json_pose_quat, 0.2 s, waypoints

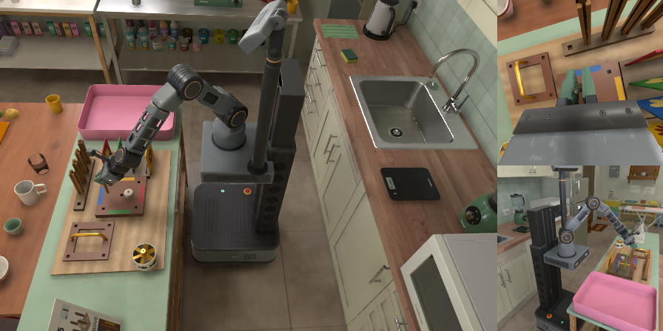R 556 272 162, 69 -3 -72, -4 -100 0, 10. Base. Camera 106 1133 1336, -8 -62 -78, -100 4 7
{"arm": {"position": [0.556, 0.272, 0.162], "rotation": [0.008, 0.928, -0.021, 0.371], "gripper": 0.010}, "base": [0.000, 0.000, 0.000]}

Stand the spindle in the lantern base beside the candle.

{"arm": {"position": [0.521, 0.263, 0.157], "rotation": [-0.003, 0.929, 0.008, 0.371], "gripper": 0.000}}
